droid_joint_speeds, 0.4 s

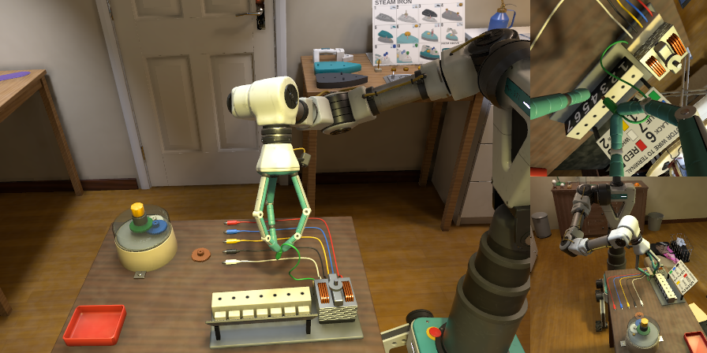R joints 66 15 -50 89 -104 91 132, 532 150 131, -2 53 -85, -30 81 51, 27, tips 0 -47 199, 7 0 195, -6 0 195. Torso joints 289. Camera 506 773 719, 6 -83 -56, -100 -5 -4

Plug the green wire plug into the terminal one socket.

[-0.37, 0.07, 0.13, 0.18, 0.08, -0.28, 0.27, 0.85, 0.000, 0.000, 0.000, 0.000, 0.000, 0.000, 0.000, 0.000, 0.000, 0.000]
